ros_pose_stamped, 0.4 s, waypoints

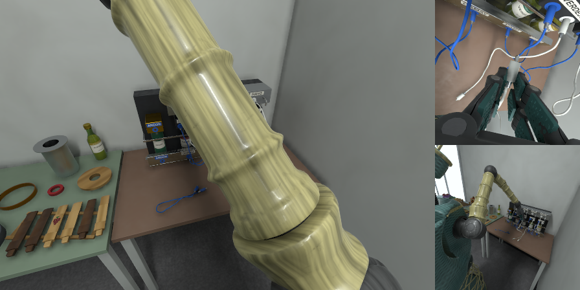R 658 -599 269, -6 -46 -89, -41 -80 44, 13. Base. Head -42 37. Camera 115 -59 762, 59 -54 -60, -67 -74 0
pose: {position: {x: 0.6582, y: -0.5993, z: 0.2687}, orientation: {x: 0.949, y: -0.208, z: 0.022, w: 0.237}}
gripper: {position: 0.0131}
base: {forward: 0.0000, left: 0.0000, turn_left: 0.000}
head: {pan: -0.734, tilt: 0.646}

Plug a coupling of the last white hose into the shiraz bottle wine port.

pose: {position: {x: 0.7293, y: -0.6187, z: 0.2423}, orientation: {x: 0.950, y: -0.198, z: 0.026, w: 0.241}}
gripper: {position: 0.0000}
head: {pan: -0.732, tilt: 0.646}
